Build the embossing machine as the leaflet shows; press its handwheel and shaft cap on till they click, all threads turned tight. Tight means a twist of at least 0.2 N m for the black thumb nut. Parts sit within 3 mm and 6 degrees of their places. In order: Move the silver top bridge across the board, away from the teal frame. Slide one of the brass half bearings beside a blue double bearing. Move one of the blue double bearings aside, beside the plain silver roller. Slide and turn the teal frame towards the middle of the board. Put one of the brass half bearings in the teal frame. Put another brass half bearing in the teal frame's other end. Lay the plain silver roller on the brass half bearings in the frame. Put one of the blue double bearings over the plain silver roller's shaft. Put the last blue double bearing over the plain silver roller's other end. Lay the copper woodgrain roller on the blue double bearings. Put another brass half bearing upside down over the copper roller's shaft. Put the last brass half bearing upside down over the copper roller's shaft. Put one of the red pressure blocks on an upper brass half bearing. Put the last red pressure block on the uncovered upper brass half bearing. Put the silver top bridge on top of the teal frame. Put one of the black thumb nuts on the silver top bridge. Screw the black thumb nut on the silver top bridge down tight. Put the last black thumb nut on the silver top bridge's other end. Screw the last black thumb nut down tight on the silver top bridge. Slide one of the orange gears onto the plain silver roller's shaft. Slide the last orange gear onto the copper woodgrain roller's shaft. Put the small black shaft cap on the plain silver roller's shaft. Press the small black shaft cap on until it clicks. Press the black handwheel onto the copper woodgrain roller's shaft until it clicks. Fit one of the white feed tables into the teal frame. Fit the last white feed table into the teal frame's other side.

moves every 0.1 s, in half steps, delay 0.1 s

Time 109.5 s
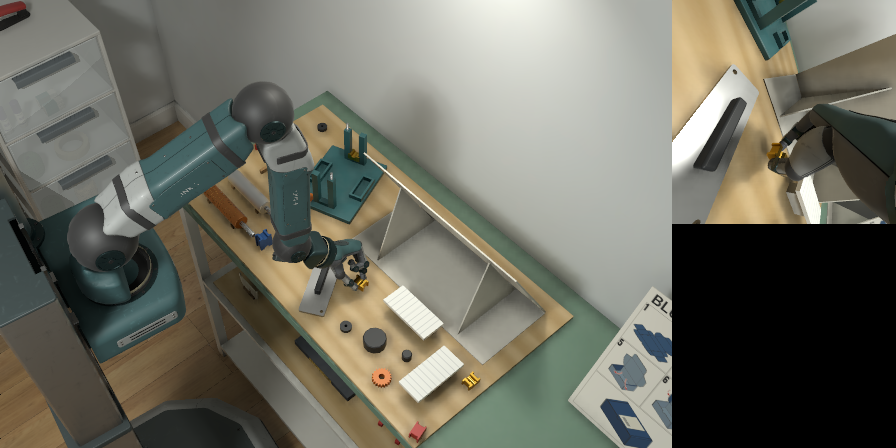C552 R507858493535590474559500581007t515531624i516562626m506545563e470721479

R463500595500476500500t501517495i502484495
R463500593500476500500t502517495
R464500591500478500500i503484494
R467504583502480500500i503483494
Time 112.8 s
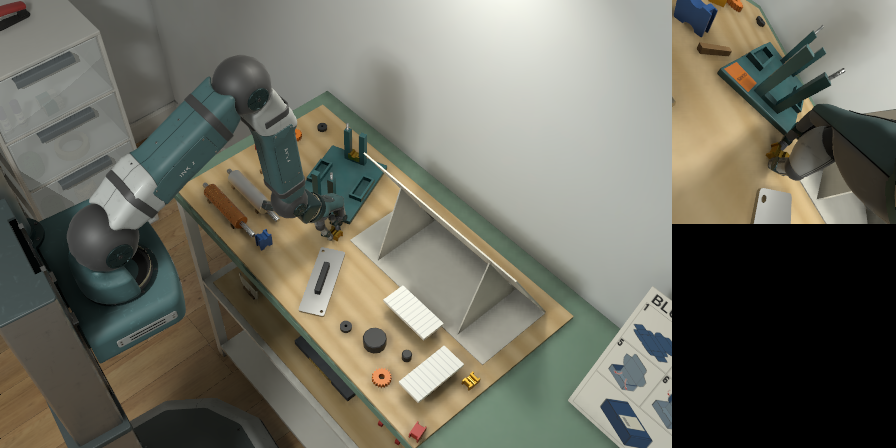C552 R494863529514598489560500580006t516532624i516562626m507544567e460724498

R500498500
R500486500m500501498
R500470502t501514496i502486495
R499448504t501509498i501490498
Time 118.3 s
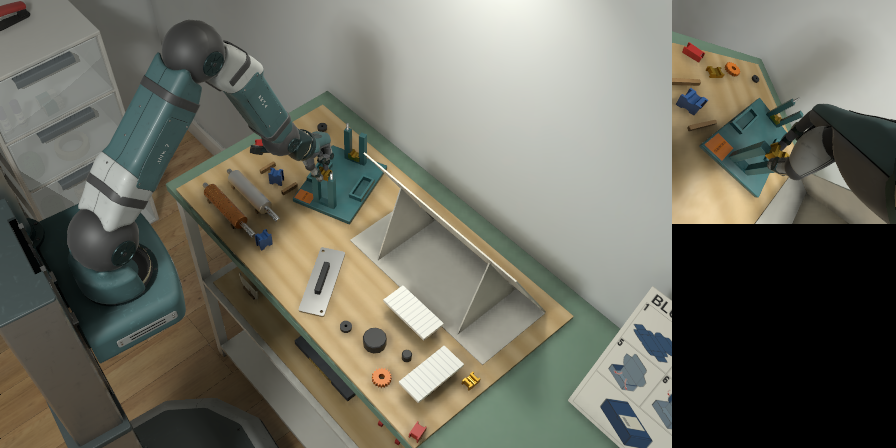C552 R489835550518598492545499589007t516531625i516561626m507545563e443705497

R503496506t500513496i501487495
R501502504t501509497i501491497
R500504502t501508498i501492498
R500504502
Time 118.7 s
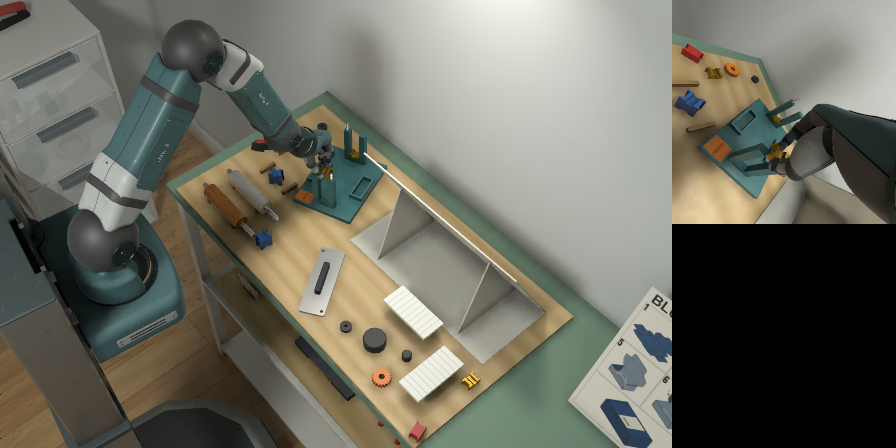C552 R489835551517598492545500589008t515530624i516561625m507545563e443705497

R500504500m500500501
hold
hold
Rt500507499i501493498
Rt501506499i501494498m499500501
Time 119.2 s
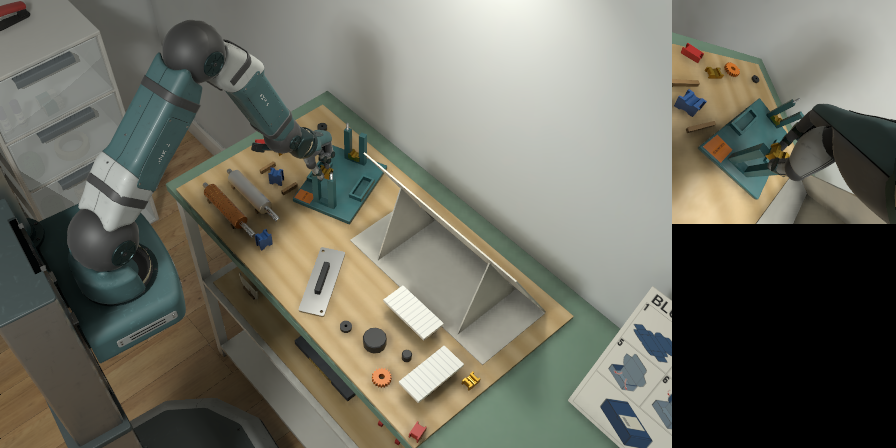C552 R489835551517598492545500589008t515530624i515562626m507545563e443705497

Rt501505499i501495499m499500503
hold
Rm500499503
hold
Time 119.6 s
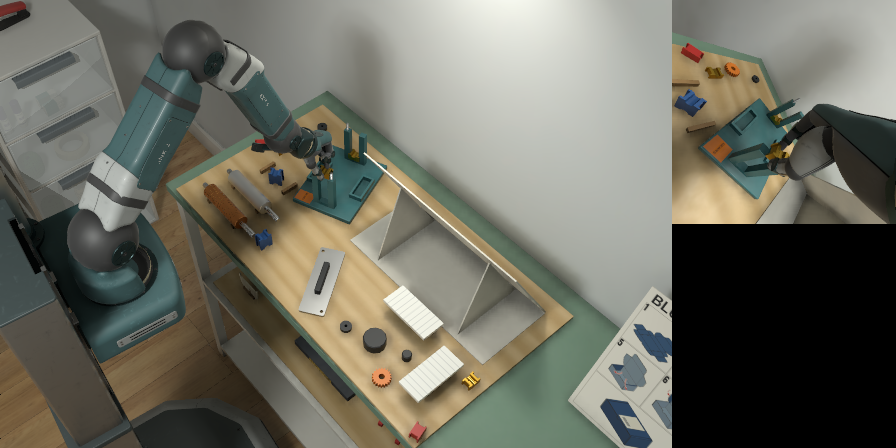C552 R489835551517598492545500589008t515530625i516562626m506544566e443705497

hold
Rt501507498i501492497
Rt501508498i501491497m500501499
Rm500501498
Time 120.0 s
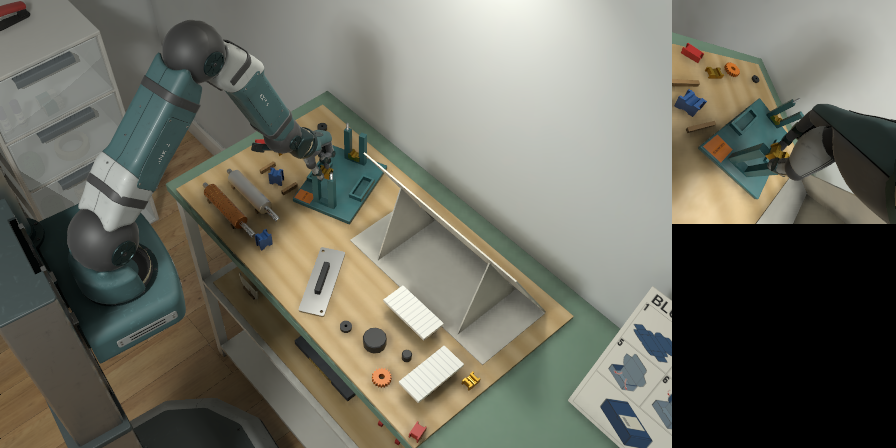C552 R489835551517598492545500589007t515530625i516562626m506543567e443705497

Rt501509498
Rm500500498
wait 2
R500496500
R500492498
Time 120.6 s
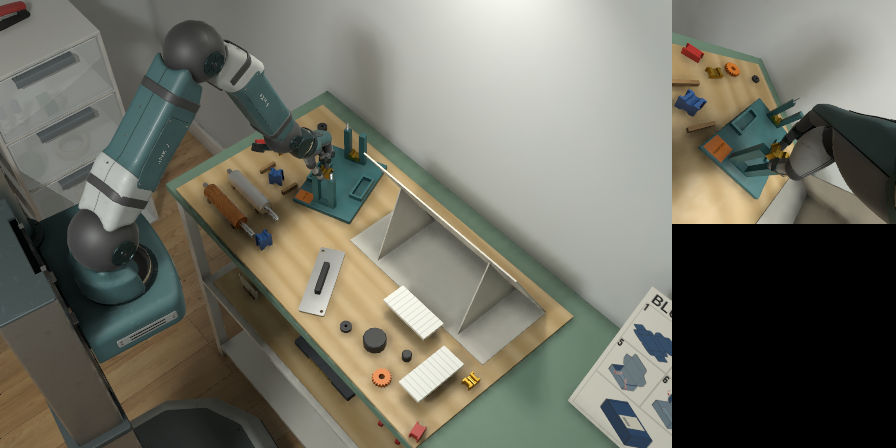C552 R489835551517598492545500589007t515531625i515562626m506544564e443705497

R497494496
R497496494
hold
hold
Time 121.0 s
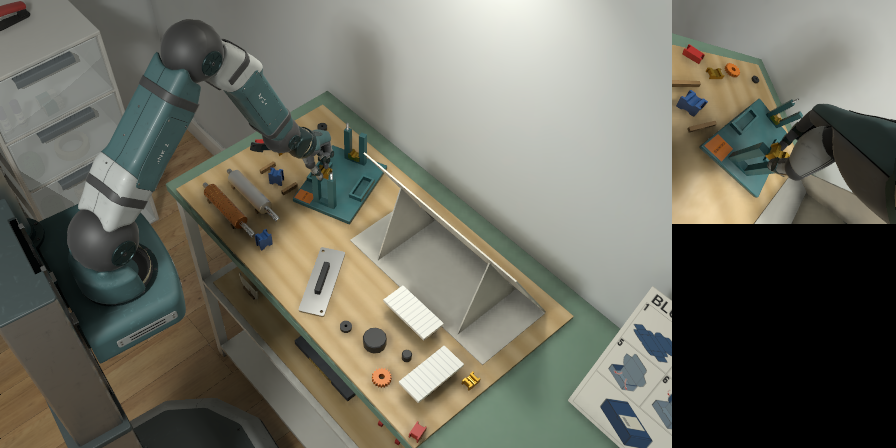C552 R489834551517598492545500589007t515531625i515562626m506544564e443704496

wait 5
R500502498502504502500
R500502498506506501500
R500504498
R500504500
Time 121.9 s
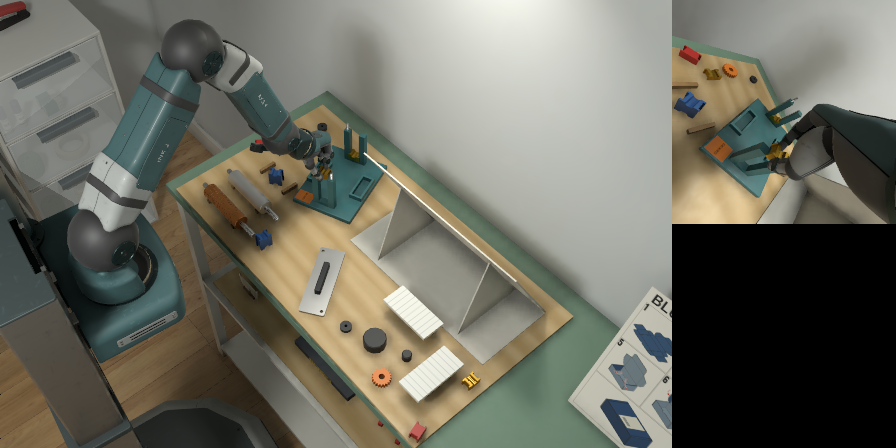C552 R489835551517598494548497588007t515531625i515562626m506544564e443704496

hold
R502502502
R500500500
R497500496
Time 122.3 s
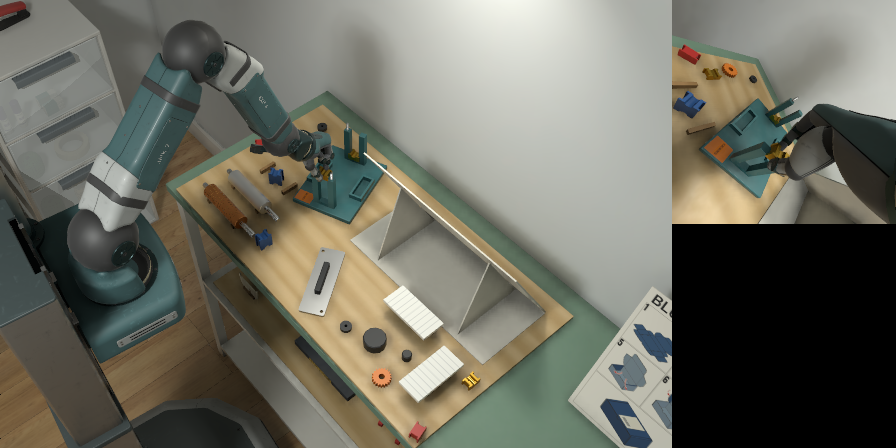C552 R489835551517598494548497588008t515530625i515561625m506544564e443705497

Rm500501499
R500502500
R502500502
R503500504
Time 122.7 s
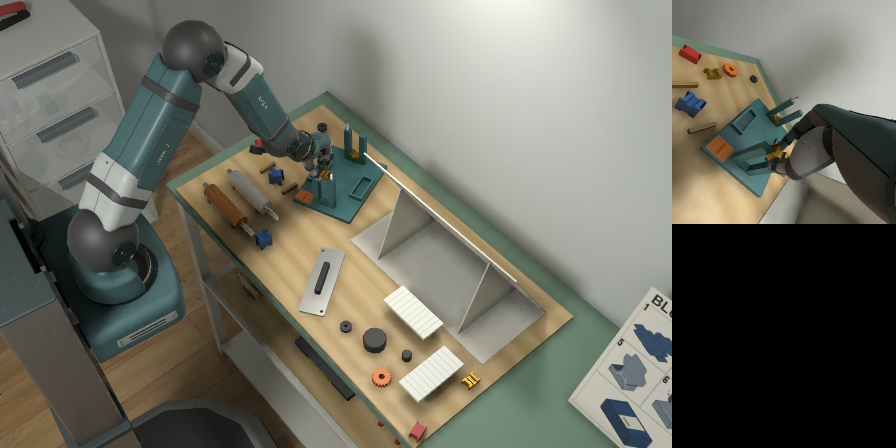C552 R489836550517598494548497588008t515531625i515562626m506545563e443705497

R500502502
R500504500
Rt501511497i501491498
R500502500t501509497i501492498
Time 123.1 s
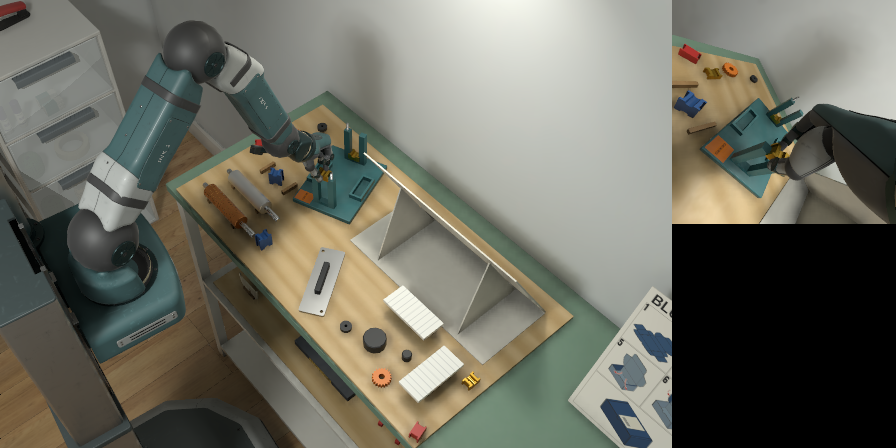C552 R489836551517598494548497588008t515530625i515561626m506545563e443705497

hold
hold
hold
hold
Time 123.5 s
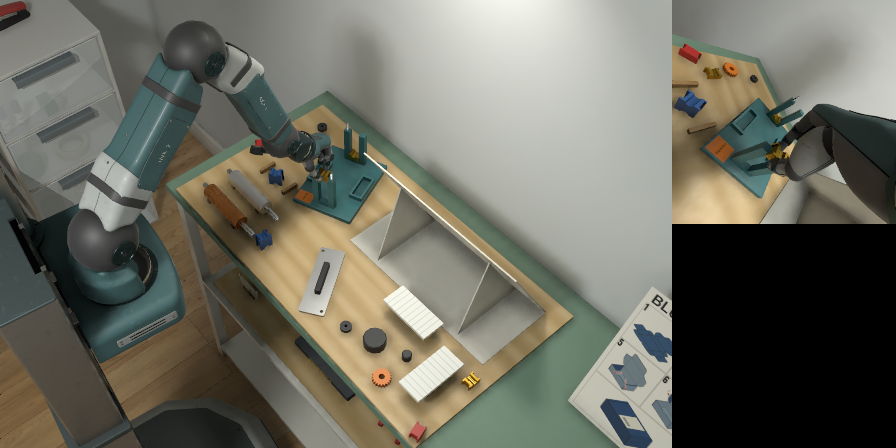C552 R489836551517598494548497588008t515530624i515562626m506545563e444706497

hold
R500512500
R500528500
R500540500
R500546500
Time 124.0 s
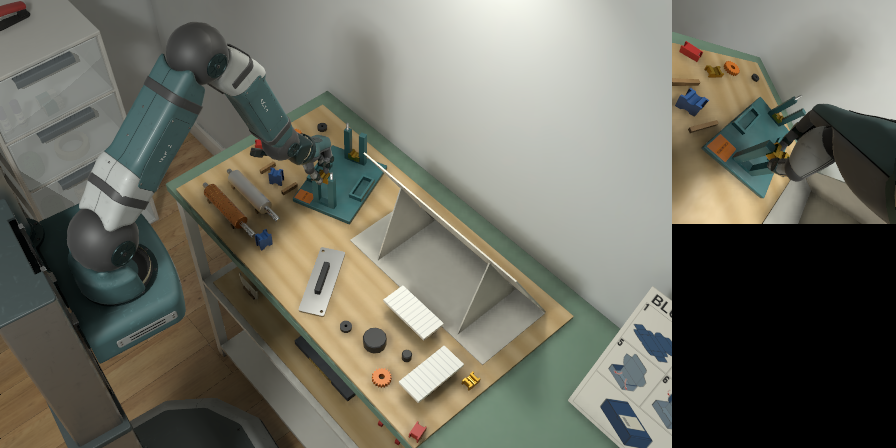C552 R489839551517598494548497588008t515530624i515562626m506545563e445708499

R502550500
R500552500
R500550500
R500542500
